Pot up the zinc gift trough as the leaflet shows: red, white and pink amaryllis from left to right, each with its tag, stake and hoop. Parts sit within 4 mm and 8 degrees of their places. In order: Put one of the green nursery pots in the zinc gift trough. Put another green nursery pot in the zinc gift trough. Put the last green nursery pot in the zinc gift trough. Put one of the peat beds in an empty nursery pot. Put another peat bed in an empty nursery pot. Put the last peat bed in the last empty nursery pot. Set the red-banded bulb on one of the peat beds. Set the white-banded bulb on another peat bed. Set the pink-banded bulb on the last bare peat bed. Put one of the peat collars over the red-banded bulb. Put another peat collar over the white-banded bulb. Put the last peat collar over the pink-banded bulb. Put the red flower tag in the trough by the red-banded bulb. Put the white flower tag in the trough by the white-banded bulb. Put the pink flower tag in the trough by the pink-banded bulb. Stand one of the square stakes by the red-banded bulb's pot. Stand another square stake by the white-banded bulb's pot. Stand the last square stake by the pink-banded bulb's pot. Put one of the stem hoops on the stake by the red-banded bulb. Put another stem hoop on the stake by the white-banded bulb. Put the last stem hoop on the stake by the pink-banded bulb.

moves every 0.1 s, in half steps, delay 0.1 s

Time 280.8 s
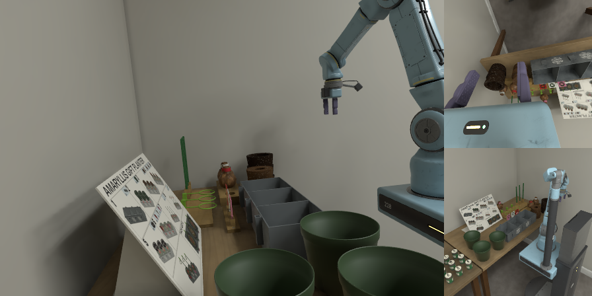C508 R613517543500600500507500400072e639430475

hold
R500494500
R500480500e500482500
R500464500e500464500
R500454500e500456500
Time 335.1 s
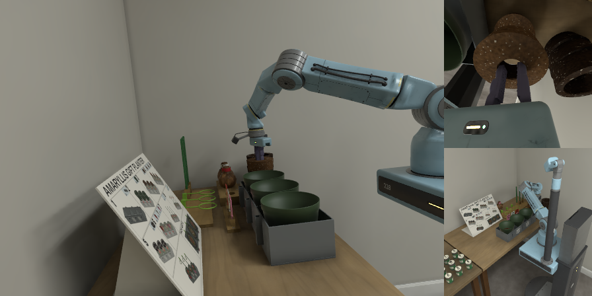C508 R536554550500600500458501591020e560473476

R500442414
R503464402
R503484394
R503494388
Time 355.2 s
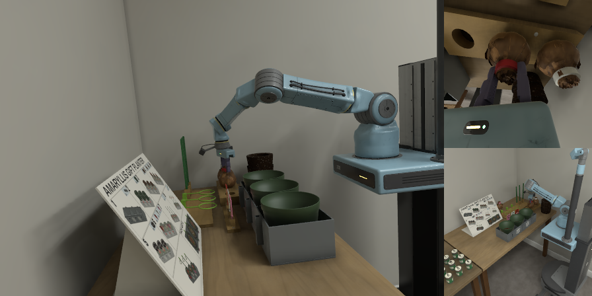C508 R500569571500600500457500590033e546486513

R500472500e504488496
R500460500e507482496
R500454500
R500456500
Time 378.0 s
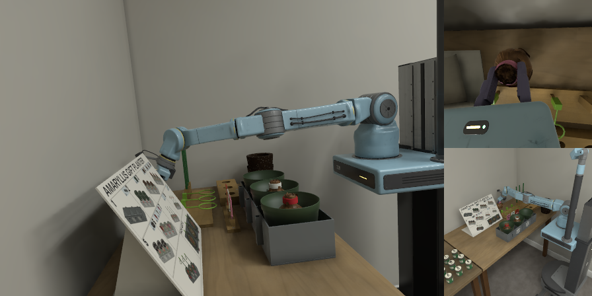C508 R435565504448584486474500596033e543516505

R500456500
R499468501
R500480500
R500490500
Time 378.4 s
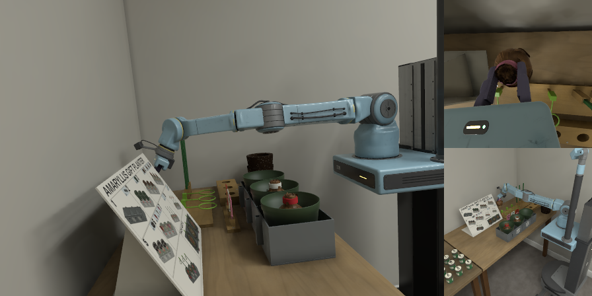C508 R435557504448584486474500596033e544512505

hold
hold
hold
R506488500
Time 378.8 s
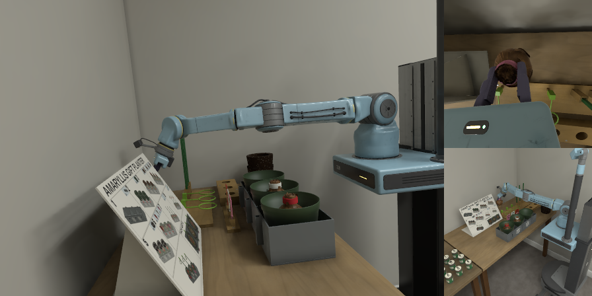C508 R435557504448584486474500596033e543512505

R511478500e509490465
R524470501499498501500e518474442
R538468504e522464426
R551466505500498500500
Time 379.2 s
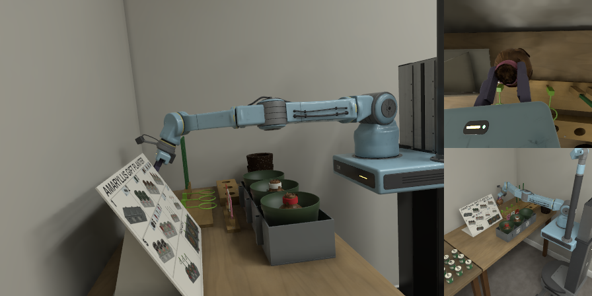C508 R439552504447584485473500596033e547507494

R562466505500496500500
R569468506
R579470508501498499500
R591472510501496499500e547442437
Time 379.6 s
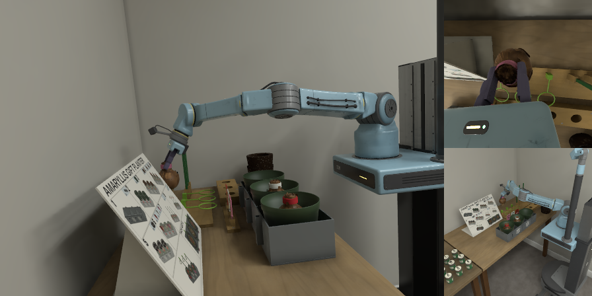C508 R453546505447583484470500596033e555495478

R601472511500494500500e550440443
R606472511499494499500e555436450
R606472511e553434460
R606472511499496499500e555434467
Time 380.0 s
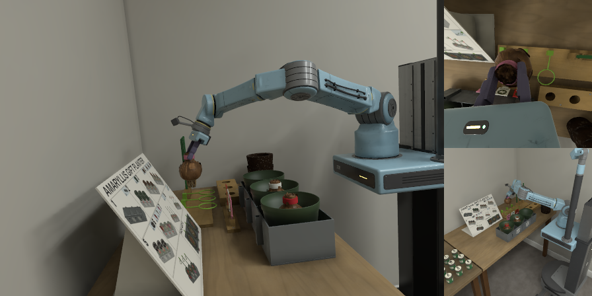C508 R475540507448584481466500594033e566482467

R608472513500494500500
R608472513501494499500
R608472510501496499500
R608474510500496500500e558436489
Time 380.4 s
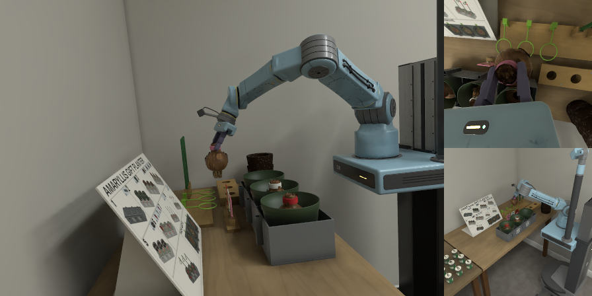C508 R498534510449584480463500593033e579467462

R608478513499494499500e555438498
R608484513499494499500
R599494513500496500500
R582506510500496500500
